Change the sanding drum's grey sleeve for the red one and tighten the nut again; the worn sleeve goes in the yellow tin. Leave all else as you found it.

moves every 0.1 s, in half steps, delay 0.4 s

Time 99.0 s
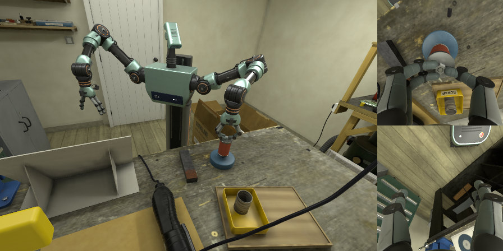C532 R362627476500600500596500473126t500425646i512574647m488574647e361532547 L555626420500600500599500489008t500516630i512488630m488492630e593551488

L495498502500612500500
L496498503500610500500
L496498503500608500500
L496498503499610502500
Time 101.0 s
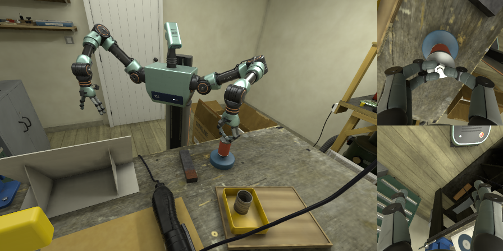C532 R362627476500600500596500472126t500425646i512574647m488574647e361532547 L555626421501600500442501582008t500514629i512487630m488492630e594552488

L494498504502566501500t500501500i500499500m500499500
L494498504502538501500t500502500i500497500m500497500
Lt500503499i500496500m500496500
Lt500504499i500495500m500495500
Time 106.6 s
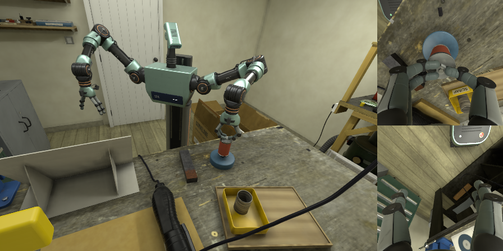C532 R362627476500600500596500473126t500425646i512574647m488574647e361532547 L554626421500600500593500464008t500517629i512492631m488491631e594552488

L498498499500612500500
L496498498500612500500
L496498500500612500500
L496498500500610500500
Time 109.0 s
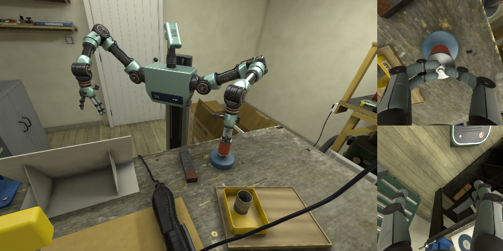C532 R362627476500600500596500472126t500425646i512574647m488574647e361532547 L555626420500600500530500595009t500516629i512491631m488490631e594552488

Lt500501500i500494499m500493499
L501498503500496500500m500499499
L501498503500490500500m500501500
L501498503500478500500
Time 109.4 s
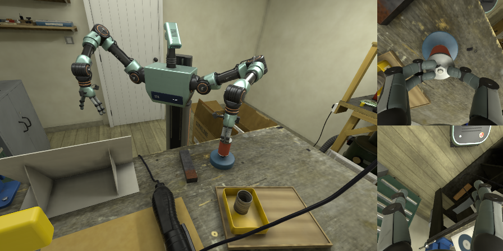C532 R362627476500600500596500472126t500425646i512574647m488574647e361532547 L554626421500600500535500593019t500521629i512486631m488485631e594552488

L499498502500462500500
L499498502500442500500
L499498502498416499500
L500498504498398499500
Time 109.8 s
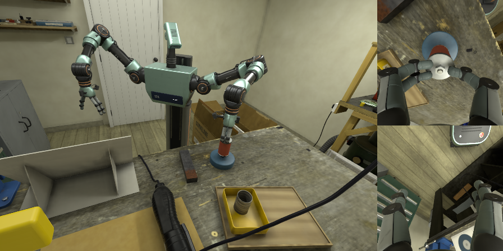C532 R362627476500600500596500472126t500425646i512574647m488574647e361532547 L554626421500600500531500595026t500522629i512480630m488479630e594552488

L500498504497392501500
L501498503499392502500
L499498502500390500500
L499498502500392500500
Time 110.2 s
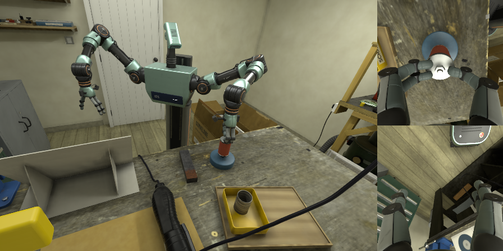C532 R362627476500600500596500472126t500425646i512574647m488574647e361532547 L554626420500600500483500599025t500522629i512480630m488479631e593551488

L499498502498390499500
L501498503498390499500
L501498503500390500500
L501498503500390500500
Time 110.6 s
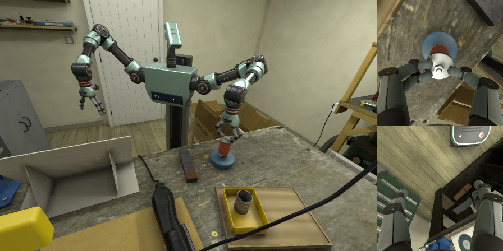C532 R362627476500600500596500472126t500425646i512574647m488574647e361532547 L554626421500600500419500559025t500522629i512480630m488479631e594552488

L499498502500390500500
L499498502500390500500
L501498503500392500500
L501498503498390499500
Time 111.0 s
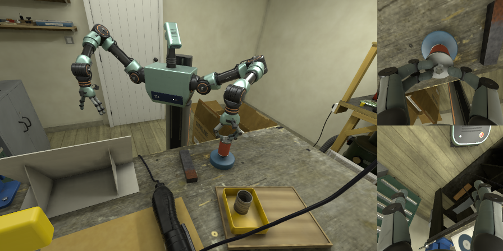C532 R362627476500600500596500472126t500425646i512574647m488574647e361532547 L554626421500600500401500486025t500522629i512480630m488479631e594552488

L501498503498390499500
L501498503500392500500
L501498503500392500500
L501498503500390500500
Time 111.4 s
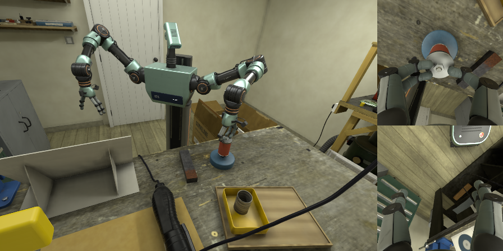C532 R362627476500600500596500472126t500425646i512574647m488574647e361532547 L554626420500600500432500427025t500522629i512480630m488479631e593552488

L501498503500390500500
L501498503500390500500
L501498503500390500500
L501498503498392499500
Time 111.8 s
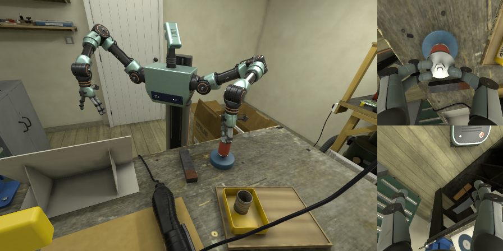C532 R362627476500600500596500472126t500425646i512574647m488574647e361532547 L554626420500600500513500401025t500522629i512480630m488479631e594552488

L501498503498392499500
L500498504500390500500
L500498504500392500500
L501498503500400500500t500495500i500505500m500505500
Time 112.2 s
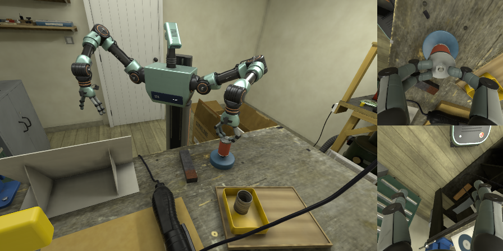C532 R362627476500600500596500472126t500425646i512574647m488574647e361532547 L554626420500600500579500438025t500522629i512480630m488479631e594552488

L501498503500420500500
L501498503500448500500i500505500m500505500
Lt500497500i500505500m500505500
L499498502500494500500t500502500i500505500m500505500
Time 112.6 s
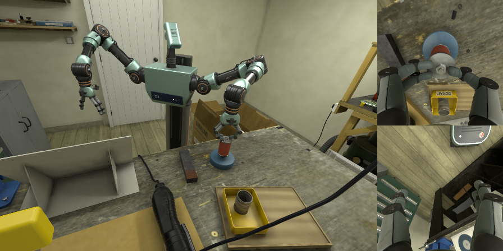C532 R362627476500600500596500472126t500425646i512574647m488574647e361532547 L554626421500600500599500511025t500522629i512480630m488479631e594552488

Li500505500m500505500
Li500505500m500505500
Li500505500m500505500
L500498504500510500500i500502500m500505500
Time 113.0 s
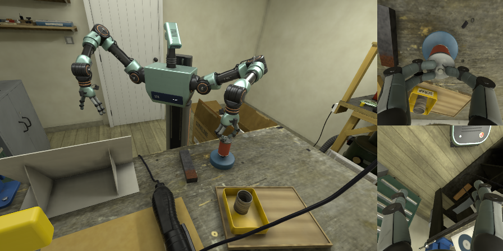C532 R362627476500600500596500472126t500425646i512574647m488574647e361532547 L555626421500600500591500541014t500517630i512486630m488486631e594552488

L501498503500530500500i500499500m500505500
L503500504500556500500t500495499i500502499m500502499
L503500504500584500500t500492497i500505497m500503497
L500500504500604500500t500490496i500507496m500505496
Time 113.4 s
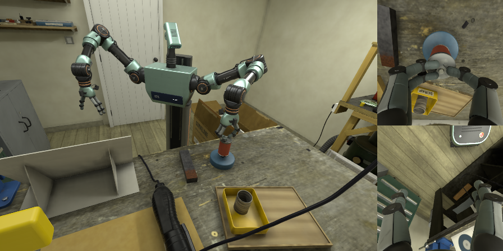C532 R362627476500600500596500472126t500425646i512574647m488574647e361532547 L554626420500600500591500541012t500520630i512491631m488491631e593552488

L501498503500612500500t500492496
L501498503500608500500i500509496m500507496
L501498503500608500500
L500498500500612500500t500493497m500506496
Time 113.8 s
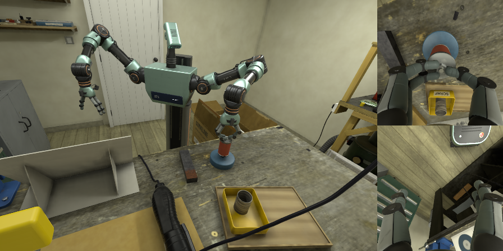C532 R362627476500600500596500472126t500425646i512574647m488574647e361532547 L554626420500600500600500496008t500517629i512491631m488492631e594552488

L500500500500612500500m500507496
L500500500500610500500
L498500499500610500500
L498500499500612500500
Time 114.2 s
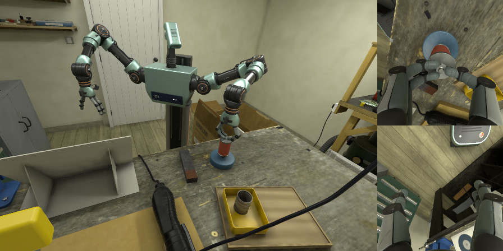C532 R362627476500600500596500473126t500425646i512574647m488574647e361532547 L554626421500600500568500427008t500516629i512491631m488492631e594552488

L498500499500612500500
L496500498501612503500
L496500498502612501500
L496500500500612500500
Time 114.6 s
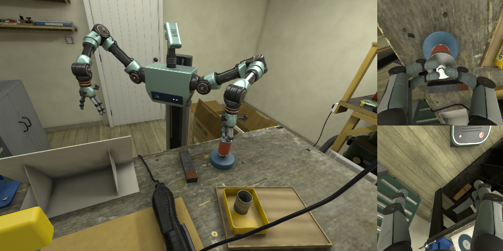C532 R362627476500600500596500473126t500425646i512574647m488574647e361532547 L555626421501600500497500400008t500516629i512490631m488492631e593552488

L496500500499610502500
L494500499501612503500
L493500501499610502500
L493500501500612500500
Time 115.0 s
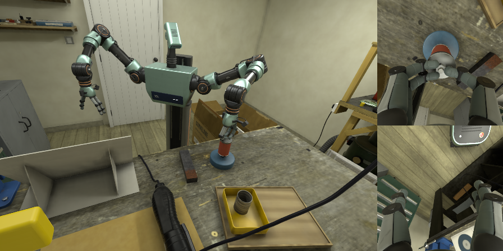C532 R362627476500600500596500473126t500425646i512574647m488574647e361532546 L555626421501600501427501432008t500516629i512490632m488492631e593551488

L493500501500612500500
L495500502502610501500
L494500504501612503500i500510494m500507496
L494500504501612503500
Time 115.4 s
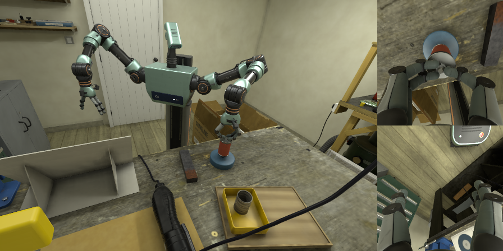C532 R362627476500600500596500472126t500425646i512574647m488574647e361532547 L555626421500600500400500494008t500515629i512490632m488492631e593551488

L494500504500610500500
L494500504500610500500
L494500504502612501500
L496500505502602501500t500497499i500506497m500504498
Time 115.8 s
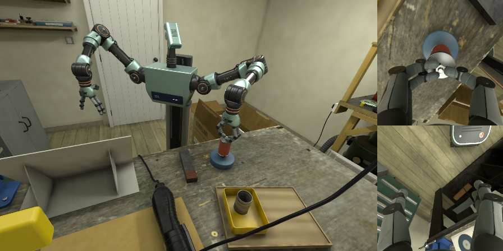C532 R362627476500600500596500472126t500425646i512574647m488574647e361532547 L555626420500600500426500567008t500515629i512490632m488492631e594552488

L495500506500582500500t500499500i500501500m500501500
L495500506500554500500t500501500i500499500m500498500
L496500505502526501500t500503500i500497500m500497500
L496500505t500504500i500496500m500496500
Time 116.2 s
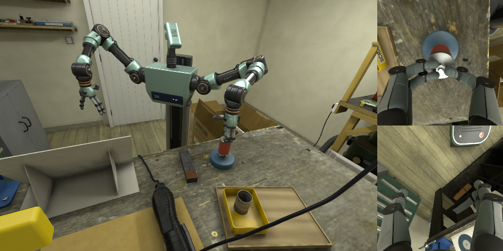C532 R362627476500600500596500472126t500425646i512574647m488574647e361532547 L555626420500600500494500600008t500516629i512490632m488492631e594552488

Lt500507501i500490500m500489500
Lt500506500i500491499m500487499
Lt500502500i500494499
L501498503498498499500m500497499
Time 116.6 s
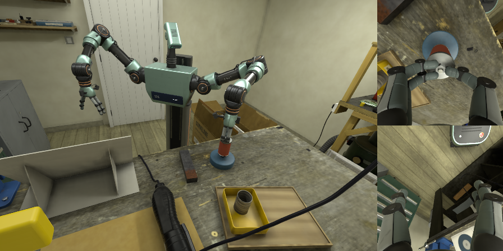C532 R362627476500600500596500472126t500425646i512574647m488574647e361532547 L555626420500600500536500593012t500518629i512488632m488490631e594552488

L501498503498494499500t500498500m500501500
L501498503500486500500
L501498503500470500500
L501498503500452500500
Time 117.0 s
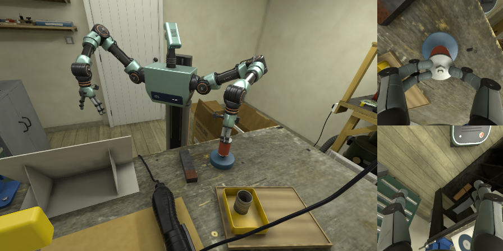C532 R362627476500600500596500472126t500425646i512574647m488574647e361532547 L554626421500600500535500594027t500523630i512480631m488478631e594552488

L498498504500426500500
L499498502500402500500
L501498503498392499500
L501498503498388499500
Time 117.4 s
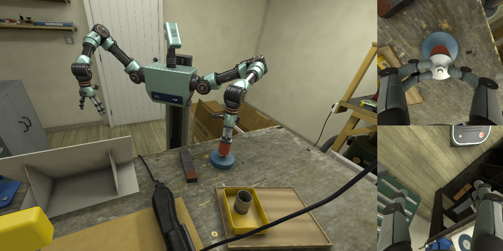C532 R362627476500600500596500472126t500425646i512574647m488574647e361532547 L554626421500600500521500598025t500521630i512479631m488479631e594552488

L498498504500388500500
L499498502500388500500
L499498502498386499500
L501498503498386499500
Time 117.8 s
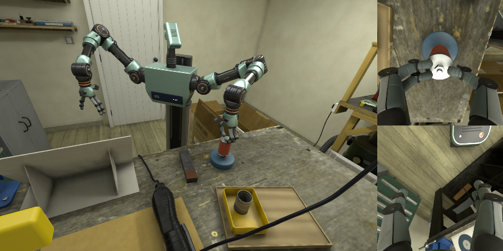C532 R362627476500600500596500472126t500425646i512574647m488574647e361532547 L554626421500600500454500589025t500521630i512479631m488479631e594552488

L501498503500388500500
L501498503500386500500
L499498502498388499500
L499498502498386499500
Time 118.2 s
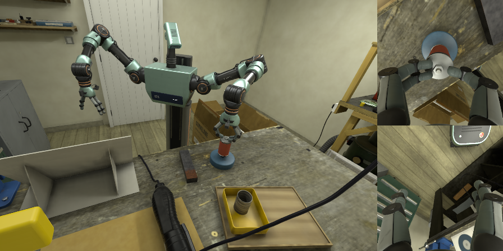C532 R362627476500600500596500472126t500425646i512574647m488574647e361532547 L554626420500600500404500530025t500521630i512479631m488479631e593551488

L501498503498388499500
L501498503500390500500
L501498503500388500500
L501498503500388500500
